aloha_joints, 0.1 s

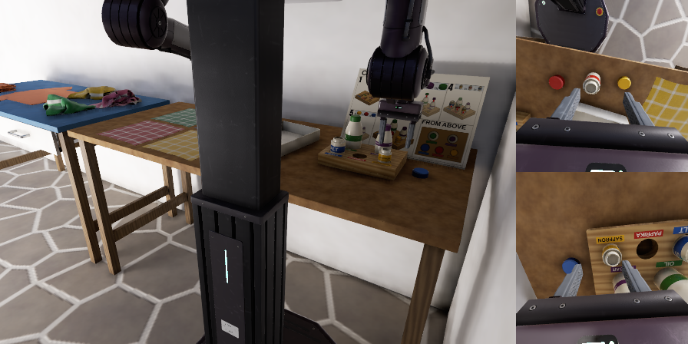R joints -5 1 0 93 -24 -88 27, 416 -199 904, 0 0 -100, 5 100 0, 64. L joints -49 -6 12 130 -30 -79 19, 201 243 947, 0 0 -100, -5 100 0, 70. Torso joints 946. Base. Camera -606 -332 1232, 79 46 -41, 51 -86 -1
[-0.850, -0.108, 0.213, 2.262, -0.517, -1.384, 0.336, 0.64, -0.093, 0.016, 0.001, 1.628, -0.425, -1.530, 0.480, 0.58, 0.946, 0.000, 0.000, 0.000]

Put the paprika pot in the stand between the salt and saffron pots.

[-0.850, -0.108, 0.213, 2.262, -0.517, -1.385, 0.336, 0.64, -0.064, 0.014, 0.097, 1.592, -0.455, -1.525, 0.413, 0.58, 0.946, 0.000, 0.000, 0.000]
